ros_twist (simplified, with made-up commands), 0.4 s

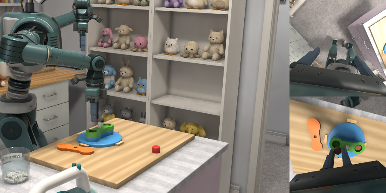R 282 -427 122, 0 0 -100, 30 95 0, 22. L 263 118 316, 0 0 -100, 0 -100 0, 110. Base. Camera 166 -1948 585, 19 95 -24, 98 -19 3

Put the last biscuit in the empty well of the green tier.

right_twist: {linear: {x: -0.011, y: -0.004, z: -0.040}, angular: {x: 0.00, y: 0.00, z: -0.09}}
right_gripper: {position: 0.020}
left_twist: {linear: {x: 0.000, y: 0.000, z: 0.000}, angular: {x: 0.00, y: 0.00, z: 0.00}}
left_gripper: {position: 0.110}
cmd_vel: {linear: {x: 0.000, y: 0.000}, angular: {z: 0.000}}
